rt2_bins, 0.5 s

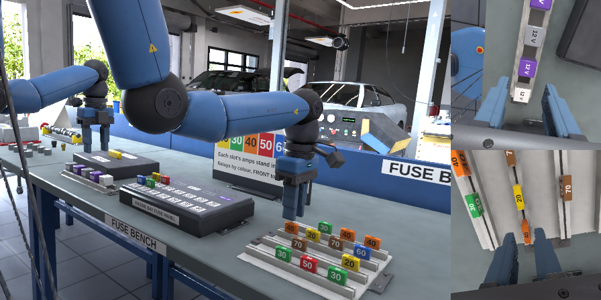R 496 -308 927, 0 0 -100, -100 -3 0, 24. L 365 305 984, 0 0 -100, 100 3 0, 44. Base. Camera -115 -655 1176, 73 66 -18, 68 -73 5

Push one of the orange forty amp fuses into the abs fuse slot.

0 127 128 124 128 128 128 190 128 128 128 128 128 128 136 128 128 128
